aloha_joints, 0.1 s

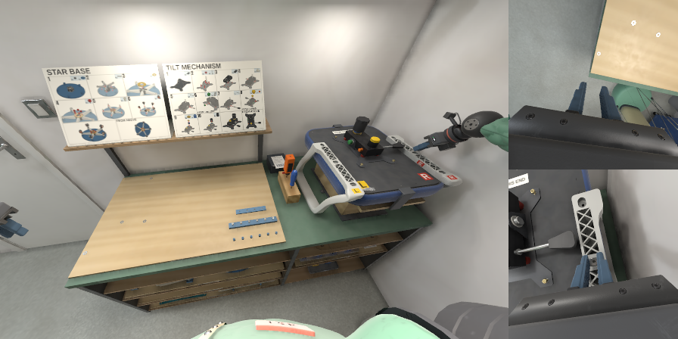R joints 107 93 -113 92 92 -52 -5, 693 -822 1068, 53 3 -85, 6 -100 0, 15. L joints 91 105 -100 116 86 -82 15, 465 712 1019, 0 0 -100, 6 -100 0, 26. Torso joints 762. Base. Head -6 43. Camera 139 -9 1526, 73 -7 -68, -10 -100 0
[1.593, 1.826, -1.753, 2.022, 1.494, -1.427, 0.262, 0.24, 1.872, 1.619, -1.976, 1.602, 1.599, -0.906, -0.093, 0.13, 0.762, 0.000, 0.000, 0.000, -0.100, 0.749]

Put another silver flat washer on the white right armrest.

[1.593, 1.826, -1.753, 2.022, 1.494, -1.427, 0.262, 0.24, 1.872, 1.621, -1.975, 1.607, 1.596, -0.908, -0.089, 0.05, 0.762, 0.000, 0.000, 0.001, -0.100, 0.749]
